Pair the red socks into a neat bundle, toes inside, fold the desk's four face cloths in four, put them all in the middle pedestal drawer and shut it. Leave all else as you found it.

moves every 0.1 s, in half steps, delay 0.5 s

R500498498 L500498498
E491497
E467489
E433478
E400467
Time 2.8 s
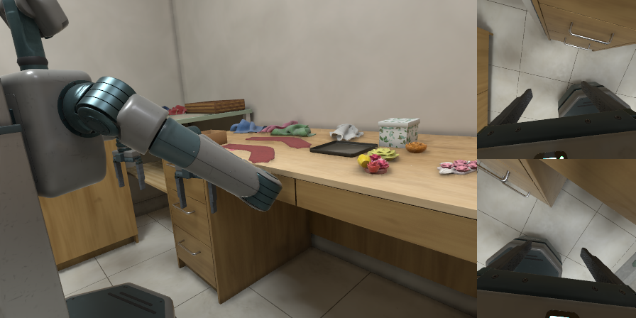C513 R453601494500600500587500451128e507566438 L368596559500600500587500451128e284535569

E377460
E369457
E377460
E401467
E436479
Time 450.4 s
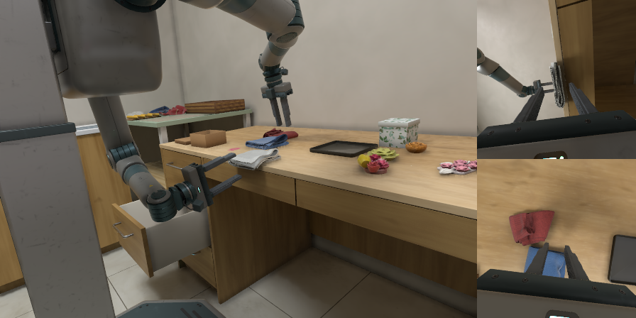C513 R544539552519597515563500422040e532454459 L493557473576479561516598513066e393545496

L504484501
L500480497500500500497
L497480497
L497482497500500500497
L499484499
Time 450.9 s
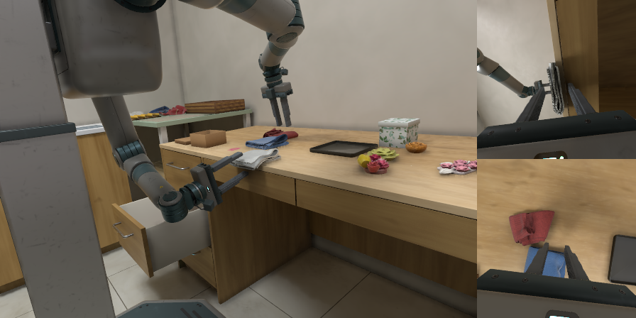C513 R544539552519597515563500422040e532454459 L498556477576476561519597515057e397545498

L500490497499500501497
L500492497497500503500
L501496499496500504497
L503500500496500507500
L504502501495500509497
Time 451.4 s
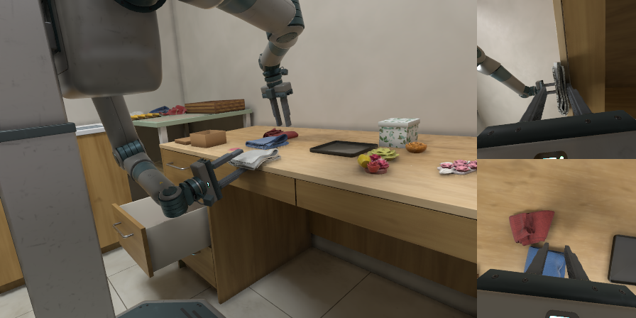C513 R544539552519597515563500422040e532454459 L498553477576476561519597515051e396544499

L506504502492500509500
L506504502492500509497
L504504501491500510500
L503502500492500509497
L501502499493500507500
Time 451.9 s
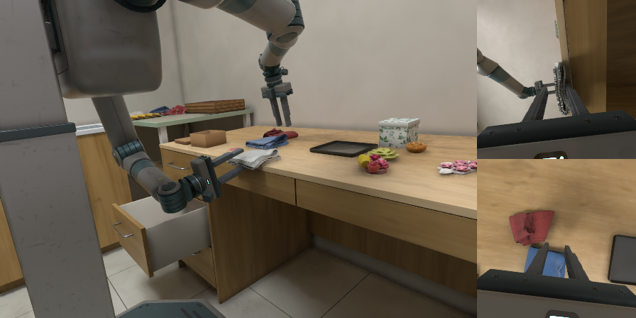C513 R544539552519597515563500422040e532454459 L498552477576481561515598512042e396544500

L501500499498500506497
hold
L500500500500500500497
L499498499500500500500
L499498499500500500497e506498505
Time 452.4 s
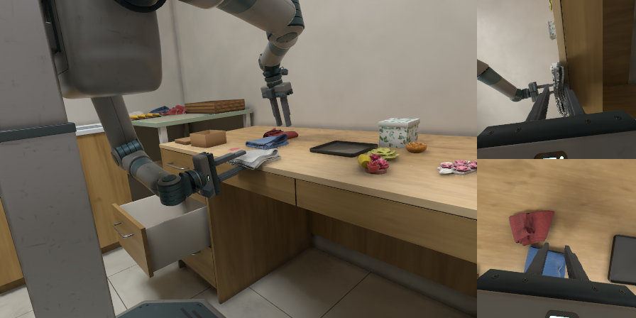C513 R544539552519597515563500422040e532454459 L499553478577490562508599506036e395544500

L500498497
L500498497500500500497
hold
L500498497500500500497
hold
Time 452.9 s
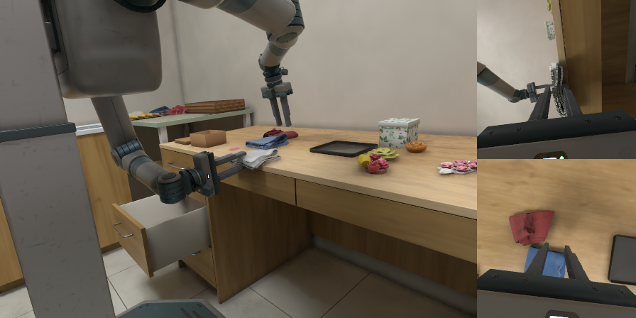C513 R544539552519597515563500422040e532454459 L499553478578491562507600505027e395544500

L501498499500500500497
hold
L503498500500500500497
hold
L501498499500500500497
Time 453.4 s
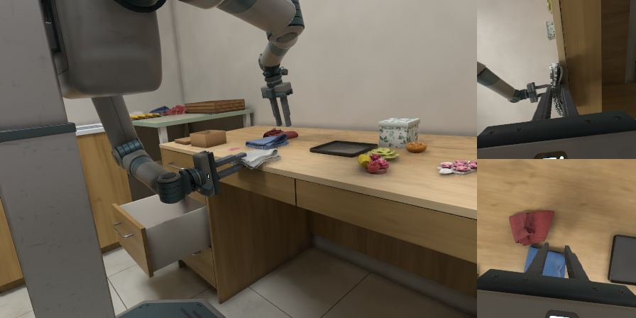C513 R544539552519597515563500422040e532454459 L499553478578491562507600505021e395544501

hold
L500498497500500500497
hold
L500498497500500500497
hold
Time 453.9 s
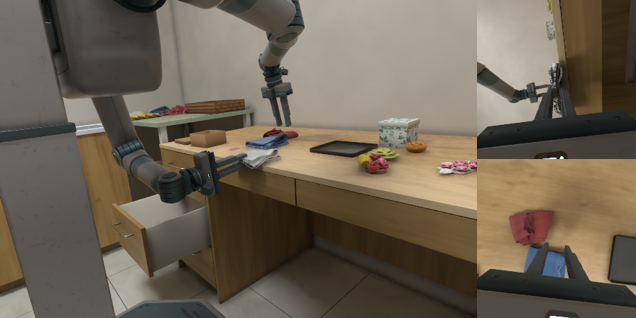C513 R544539552519597515563500422040e532454459 L500553478578491562507600505014e395544501

L499500499500500500497
L496496496499500501500
L490492491498500506500
L482488484494500510500
L473484476488500516500
L459482471486500519500
L446484468484500521500e465504488
L427488470486500519500e455502490
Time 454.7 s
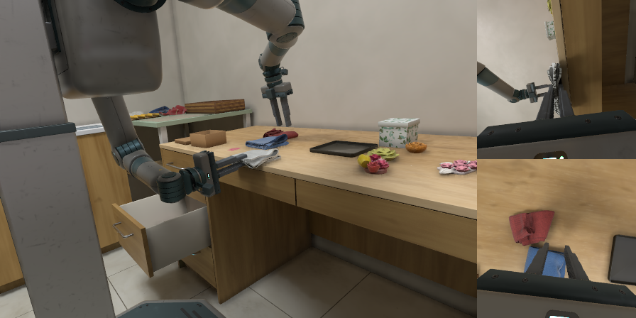C513 R544539552519597515563500422040e532454459 L499553478578493563506600504011e395544501

L413490471484500518500e443498492
L404492479483498519500e430494494
L401494488484498521500e410490487
L406496500486498519500e402486491
L413502514487500518500
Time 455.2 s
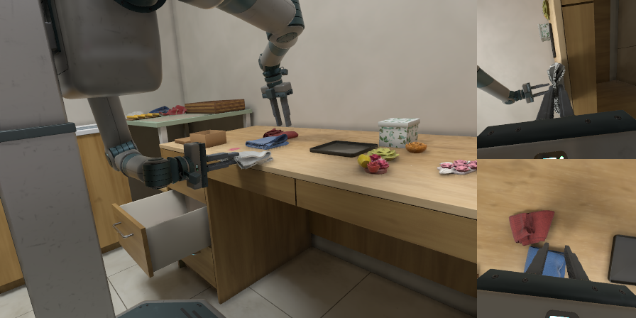C513 R544539552519597515563500422040e532454459 L490550473578509562493600495011e388545499

L417510528485500516500
L416520538485500516500
L414528549487500518500e424446561
L411536555488500516500e424436571
L410542562488498516500e426424578
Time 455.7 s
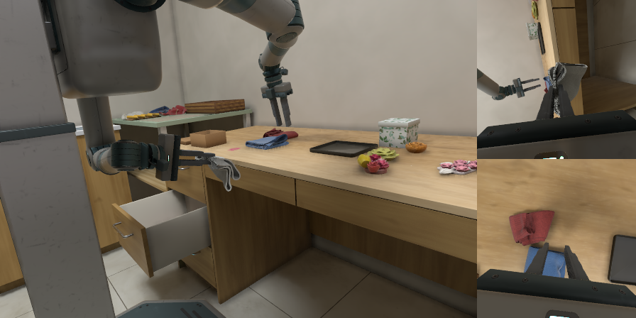C513 R544539552519597515563500422040e532454459 L470549471575527560479596483011e370542497

L412546566487498515500e427416580
L415546569488498516500e434410578
L422546570490500515500e441408576
L431544569490500515500e451406571
L436542569490500515500e457408566
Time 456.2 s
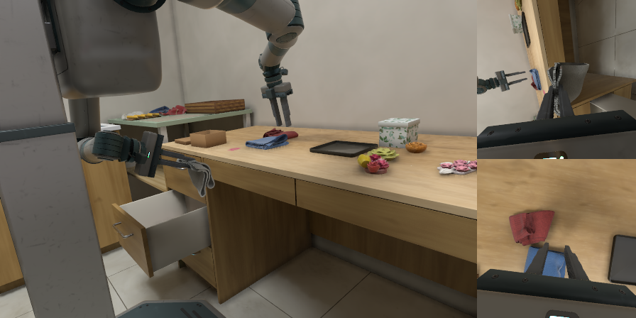C513 R544539552519597515563500422040e532455459 L452556482571542557467591474011e353531510

L440540567488498513500e465410560
L442540569489498512500
L445542569489500512500
L446542567491500513500
L447544566491500513500
